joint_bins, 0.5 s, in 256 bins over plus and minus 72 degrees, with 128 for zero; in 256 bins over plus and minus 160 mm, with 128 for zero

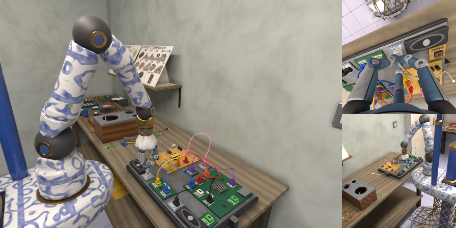R joints 43 20 46 136 -27 32 -15, 371 -7 105, 0 0 -100, 78 63 0, 0, tips 0 -9 147, 5 5 146, -7 4 147. Torso joints 564. Base. Camera 17 -637 588, 57 75 -33, 80 -60 2

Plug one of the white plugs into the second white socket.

127 129 127 128 126 127 129 0 128 123 129 133 124 128 123 130 129 128 128 128 128
